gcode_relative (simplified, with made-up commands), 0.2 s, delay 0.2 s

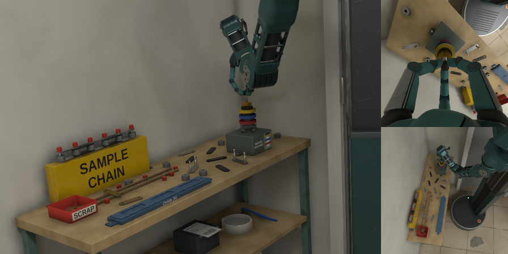R 260 -450 214, 0 0 -100, 35 94 0, 12, tips 0 -13 151, 13 7 152, -12 7 151. Base. Camera -13 1513 571, 23 -94 -23, -97 -22 -8

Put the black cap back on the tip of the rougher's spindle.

G91 G1 X-0.1 Y-0.3 Z-6.2 A0.0 B0.0 C0.0 S0.0
